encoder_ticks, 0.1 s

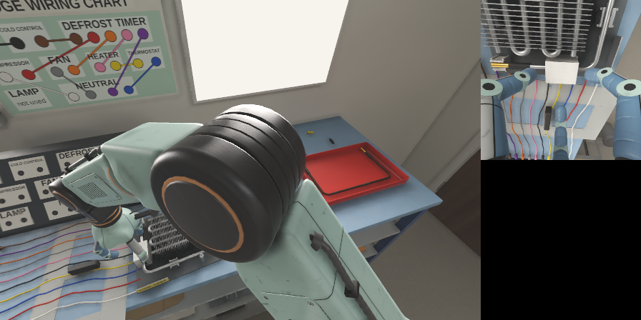R joints -44 30 88 -8 55 -109, 378 382 80, 0 1 -100, -92 38 0, 70, tips 0 -43 146, 37 22 147, -36 21 146. Torso joints 210. Base. Camera 54 185 633, 69 -22 -69, -30 -95 0
1543,2388,3046,1952,2675,811,70,0,-43,146,37,22,147,-36,21,146,210,0,0,2048

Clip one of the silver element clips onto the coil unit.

1545,2389,3042,1952,2676,831,62,0,-37,146,32,19,147,-31,18,146,210,0,0,2048
